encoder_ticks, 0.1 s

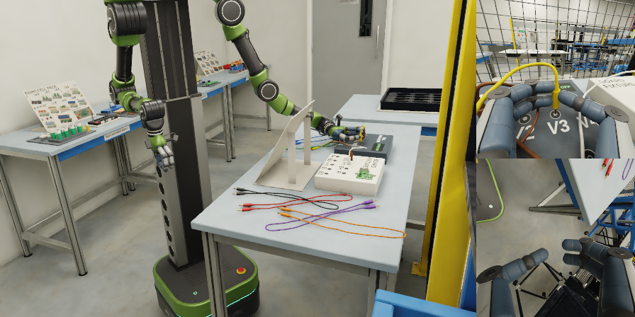R joints 0 -43 135 0 -99 0, 258 -220 962, 55 0 -84, 84 0 55, 18, tips 0 -19 130, 12 17 131, -12 17 131. L joints 66 17 44 88 -87 -30, 486 612 954, 95 30 -3, 30 -95 -5, 5, tips 0 12 127, 12 -10 130, -12 -10 130. Torso joints 769. Base. Camera 1527 -695 1505, -79 50 -36, 55 83 -7
2049,1558,3590,2049,918,2048,18,0,-19,130,12,17,131,-12,17,131,2802,2241,2550,3046,1054,1706,5,0,12,127,12,-10,130,-12,-10,130,769,0,0,2048

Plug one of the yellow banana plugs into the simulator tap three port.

2048,1558,3589,2049,918,2049,19,0,-19,130,12,17,131,-12,17,131,2803,2253,2518,3046,1053,1686,0,0,6,124,12,-4,127,-12,-5,128,769,0,0,2048
